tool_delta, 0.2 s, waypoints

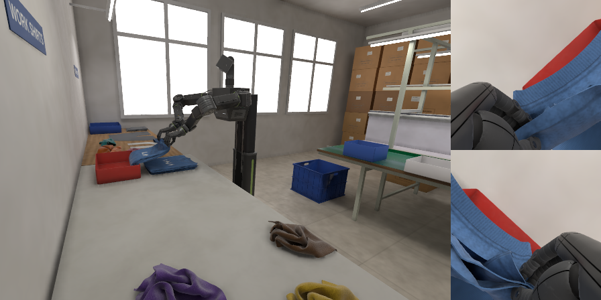R -462 334 1580, -30 94 -17, -82 -34 -47, 3, tips 15 35 103, 18 51 106, 4 50 106, -10 46 102, -23 45 92. L -373 334 1423, -30 94 -17, 82 34 46, 3, tips 15 -35 102, 18 -51 106, 4 -49 105, -11 -44 103, -23 -46 92. Base. Camera 514, 1 24 97, 100 -3 0

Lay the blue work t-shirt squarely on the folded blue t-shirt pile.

R500477514502500500497t501516493i499487495m500493497r500498499l500500500 L500523514498500500497t501486493i499513495m500505497r500501499l500500500 B500500500
